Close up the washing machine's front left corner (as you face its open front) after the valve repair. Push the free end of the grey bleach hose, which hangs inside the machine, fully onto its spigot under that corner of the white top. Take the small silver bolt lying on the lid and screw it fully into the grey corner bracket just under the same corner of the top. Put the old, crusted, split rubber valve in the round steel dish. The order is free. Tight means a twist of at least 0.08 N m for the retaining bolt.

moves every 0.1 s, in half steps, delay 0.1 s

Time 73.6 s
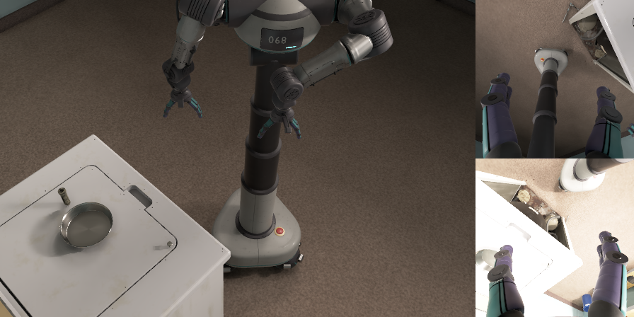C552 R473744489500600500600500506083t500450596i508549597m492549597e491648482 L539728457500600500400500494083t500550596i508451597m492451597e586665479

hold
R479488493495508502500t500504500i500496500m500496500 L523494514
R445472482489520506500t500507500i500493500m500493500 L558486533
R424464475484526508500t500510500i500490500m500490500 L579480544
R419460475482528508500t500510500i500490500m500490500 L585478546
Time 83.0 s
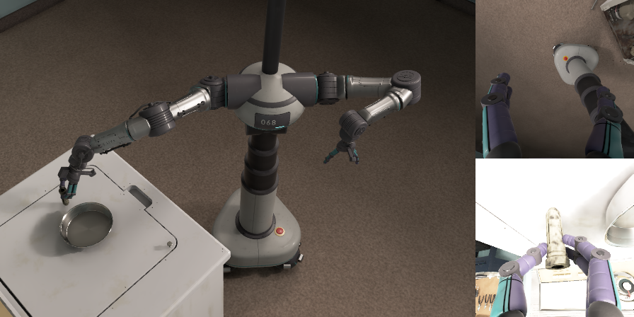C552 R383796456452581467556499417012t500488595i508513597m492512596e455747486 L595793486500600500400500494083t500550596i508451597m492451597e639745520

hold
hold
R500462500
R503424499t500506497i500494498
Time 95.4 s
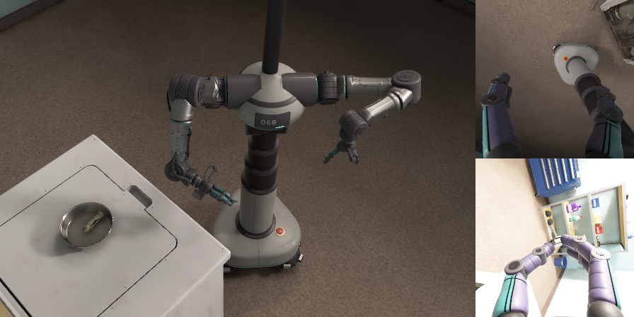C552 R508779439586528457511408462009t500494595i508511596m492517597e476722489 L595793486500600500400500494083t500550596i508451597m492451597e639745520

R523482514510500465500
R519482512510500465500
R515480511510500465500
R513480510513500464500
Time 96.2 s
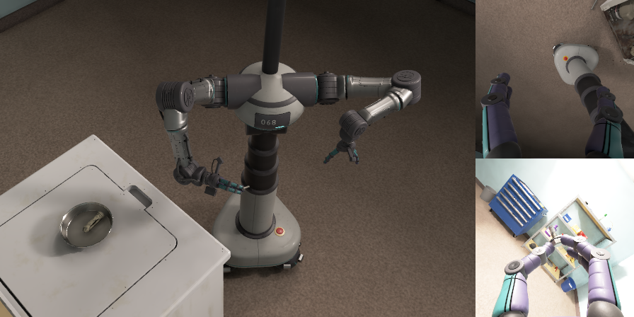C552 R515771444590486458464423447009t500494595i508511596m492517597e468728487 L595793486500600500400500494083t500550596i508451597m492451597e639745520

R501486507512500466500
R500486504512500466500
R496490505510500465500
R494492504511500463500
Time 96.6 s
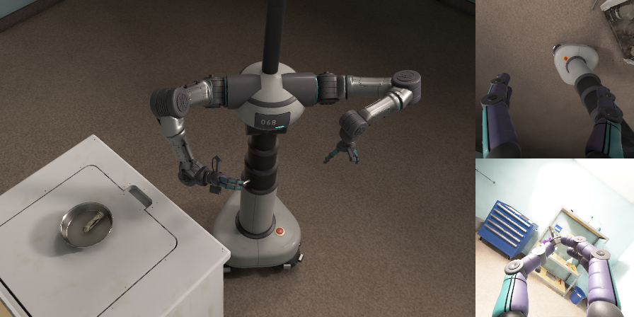C552 R515767445583466456445441441009t500494595i508511596m492517597e464734486 L595793487500600500400500494083t500550596i508451597m492451597e639745520

R490492502511500463500
R488492502510500465500
R488496502512500466500
R486498503512500466500
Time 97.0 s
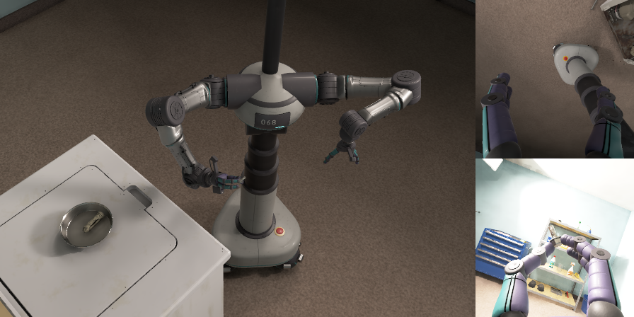C552 R513765446571449452431463437009t500494595i508511596m492517597e461740484 L595793486500600500400500494083t500550596i508451597m492451597e639745520

R484500502510500465500
R483502499510500465500e482540497
R481504499510500465500e472544504
R478508500510500465500e474546505
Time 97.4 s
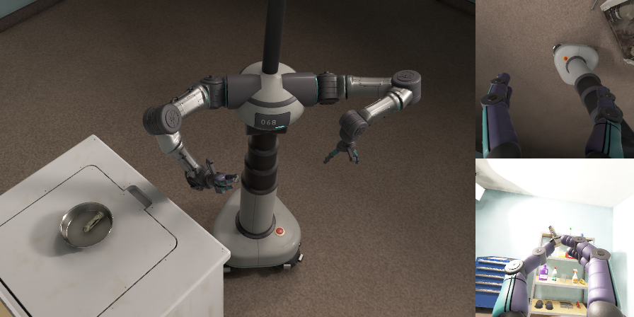C552 R509766446556436448425488435009t500494595i508511596m492517597e457749484 L595793486500600500400500494083t500550596i508451597m492451597e639745520

R478510500513500464500e475548507
R477512499513500464500e480546507
R477514499510500465500e484546507
R477516497509500467500e490542504
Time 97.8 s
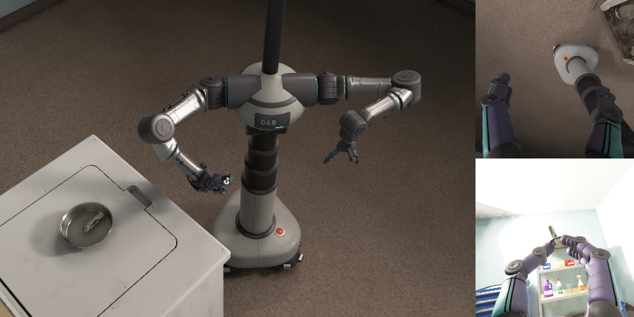C552 R503768445537428441425515435009t500494595i508511596m492517597e453759485 L595793486500600500400500494083t500550596i508451597m492451597e639745520

R486510498506500481500e494526504
hold
hold
hold
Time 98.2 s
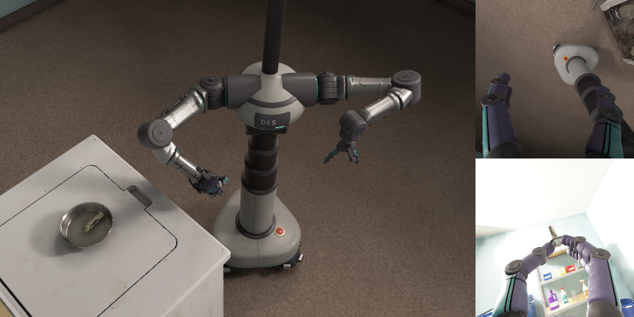C552 R501770445528426439427525436009t500494595i508511596m492517597e452763486 L595793487500600500400500494083t500550596i508451597m492451597e639745520

Re491510505
Re482528518 Le500504500
R500500500501498498500e476540527
Re477542529
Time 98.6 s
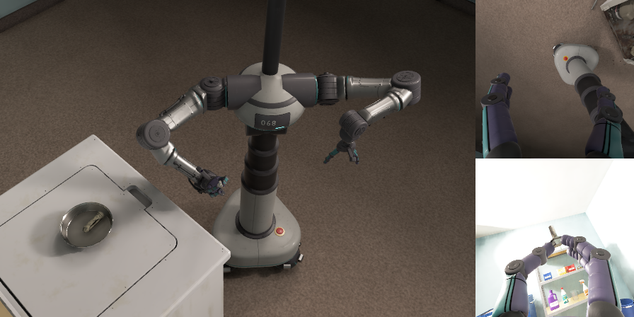C552 R501770445528426439428526436009t500494595i508511596m492517597e449768489 L595793486500600500400500494083t500550596i508451597m492451597e640745520

Re482540527
Re487540525
Re490536524
Re493534523
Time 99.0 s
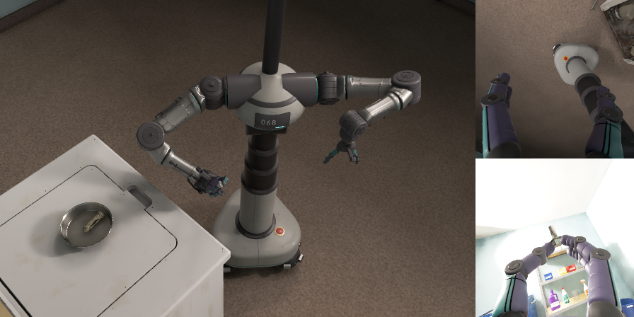C552 R501770445528426439428526436009t500494595i508511596m492517597e446776495 L595793486500600500400500494083t500550596i508451597m492451597e640745520

Re495534524
Re497534523
Re499536523
Re502536522
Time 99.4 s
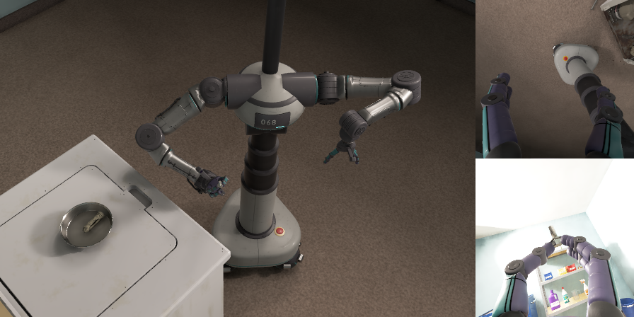C552 R501770445528426439428526436009t500494595i508511596m492517597e445784500 L595793487500600500400500494083t500550596i508451597m492451597e640745519

R499498502e503534523
Re505536524
Re510538524
Re512540524
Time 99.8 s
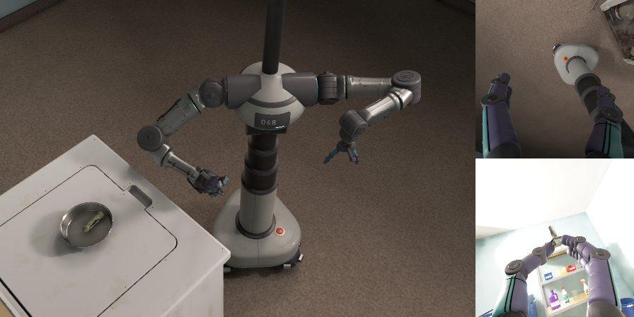C552 R501770445528426439428526436009t500494595i508511596m492517597e446792505 L595793487500600500400500494083t500550596i508451597m492451597e640745520

Re515542526
Re521544528
Re525542528
hold
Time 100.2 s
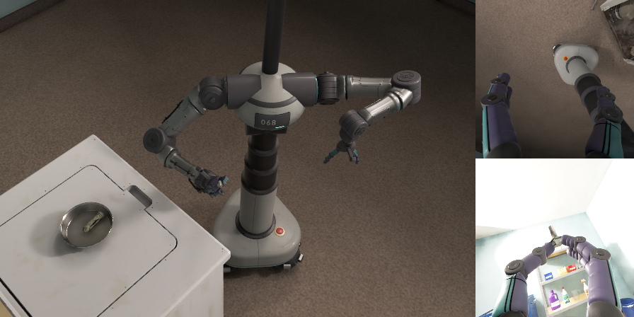C552 R501770445528426439428526435009t500494595i508511596m492517597e451802511 L595793486500600500400500494083t500550596i508451597m492451597e640745519

Re507512505
hold
hold
hold
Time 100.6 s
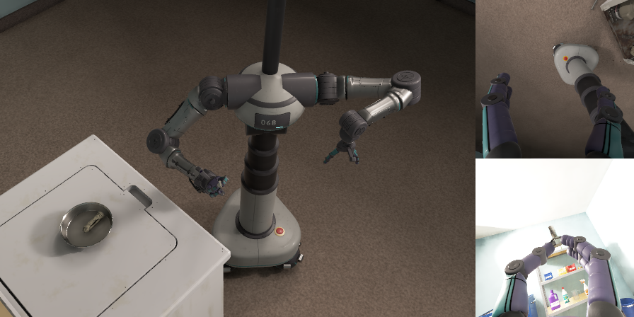C552 R501770445528426439428526436009t500494595i508511596m492517597e451803512 L595793486500600500400500494083t500550596i508451597m492451597e640745520

R500500500 L500500500
R500504500 L500504500
R500512500e500512500 L500512500e500510500
R500520500e500524500 L500522500e499522502
R498528499e500532500 L500528500e500530500
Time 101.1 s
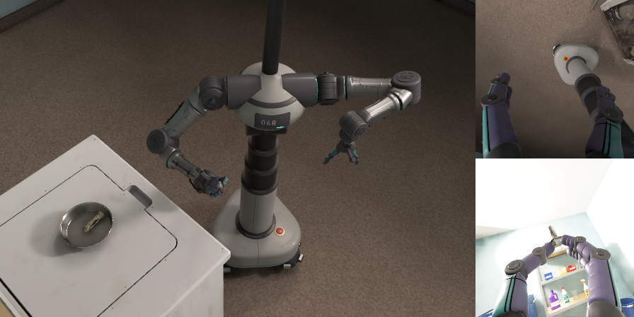C552 R501772445528426439428526435009t500494595i508511596m492517597e451806512 L595795486500600500400500494083t500550596i508451597m492451597e639748520

R498534499e500536500 L500534500e500536500
R500542500e500540500 L500542500e500540500
R501548503e500542500 L500548500e500544500
R499550502e500544500 L500550500e501546498
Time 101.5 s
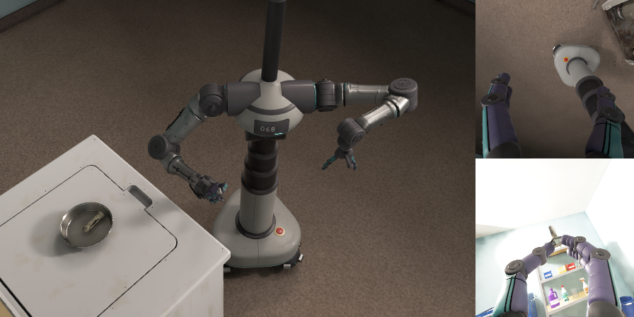C552 R501781445528426439428526435009t500494595i508511596m492517597e451815512 L595804486500600500400500494083t500550596i508451597m492451597e639756519

R500548500e502544501 L499548502e500546500
R500542500e502542501 L499542502e500542500
R500538500e500540500 L500538500e500540500
R500540500e500540500 L500540500e500540500
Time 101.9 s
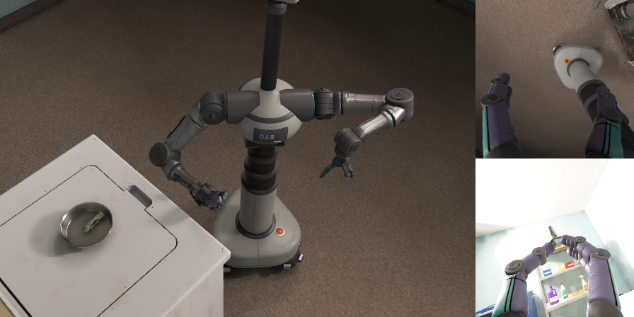C552 R501791445528426439428526435009t500494595i508511596m492517597e452824512 L595814486500600500400500494083t500550596i508451597m492451597e640766519

R500542500e500540500 L500542500e500540500
R500538500e500540500 L500538500e500540500
R500538500e500540500 L500540500e500540500
R500540500e500540500 L500540500e500540500
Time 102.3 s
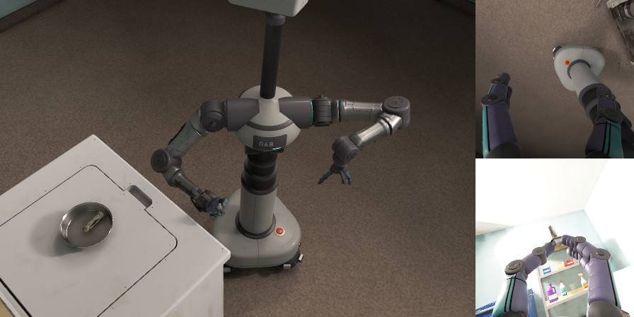C552 R501800445528426439428526435009t500494595i508511596m492517597e452833512 L595823486500600500400500494083t500550596i508451597m492451597e640775519

R500538500e500540500 L500536500e499540502
R500540500e500540500 L500540500e500540500
R499540502e500540500 L500540500e500540500
R500540500e500540500 L500540500e500540500
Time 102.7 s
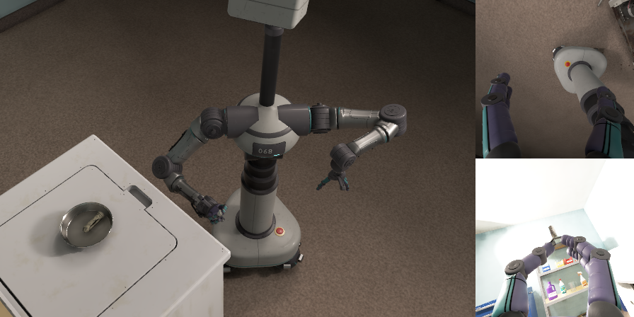C552 R501809445528426439428526435009t500494595i508511596m492517597e452842512 L595832486500600500400500494083t500550596i508451597m492451597e640784519

R500538500e501540498 L500540500e500540500
R502540501e500540500 L500540500e500540500
R500540500e500540500 L499538502e500540500
R500540500e500540500 L499540502e500540500
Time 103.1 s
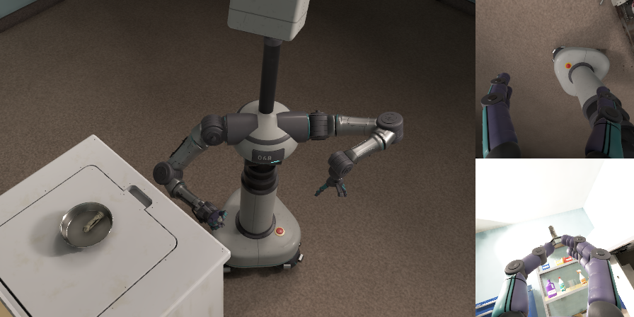C552 R501818445528426439428526435009t500494595i508511596m492517597e452851512 L595841486500600500400500494083t500550596i508451597m492451597e640793519

R500538500e500540500 L500538500e499540502
R500540500e500540500 L500540500e500540500
R499540502e500540500 L500540500e500540500
R500538500e500540500 L500538500e500540500
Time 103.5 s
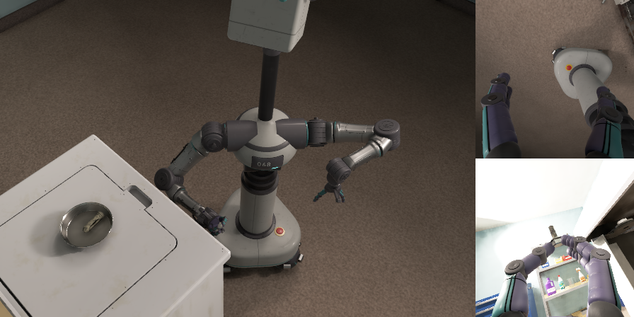C552 R501827445528426439428526435009t500494595i508511596m492517597e452860512 L595850487500600500400500494083t500550596i508451597m492451597e639802519

R500538500e500540500 L500538500e500540500
R500538500e500540500 L500538500e500540500
R500538500e500540500 L500538500e500540500
R500538500e500540500 L500540500e500540500
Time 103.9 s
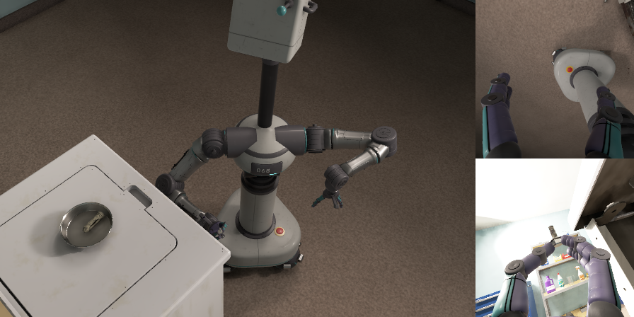C552 R501836445528426439428526435009t500494595i508511596m492517597e452869512 L595859486500600500400500494083t500550596i508451597m492451597e639811519

R500538500e500540500 L502540501e499540502
R500534500e500540500 L502534501e499538502
R499526502e498538499 L500526500e499536502
R499520502e498526499 L500518500e500526500
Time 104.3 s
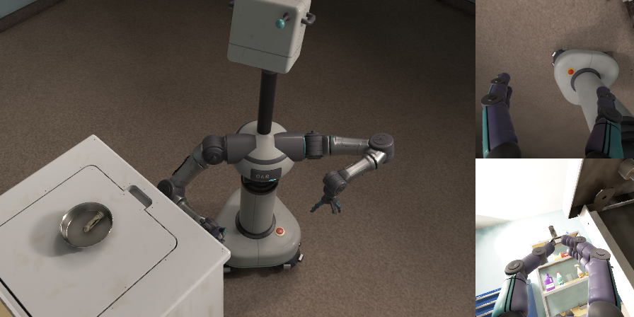C552 R501844445528426439428526435009t500494595i508511596m492517597e451878512 L595867486500600500400500494083t500550596i508451597m492451597e639820520

R500512500e500512500 L500510500e500514500
hold
hold
R478490480e486478486 L499502502
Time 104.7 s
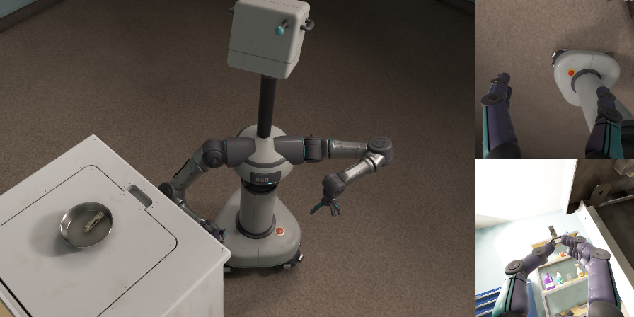C552 R501846445528426439428526435009t500494595i508511596m492517597e451879512 L595869486500600500400500494083t500550596i508451597m492451597e640821520

R457480458500502500500e474456474
R448478453e473450471
R448476453e478452474
R448476453e484456476
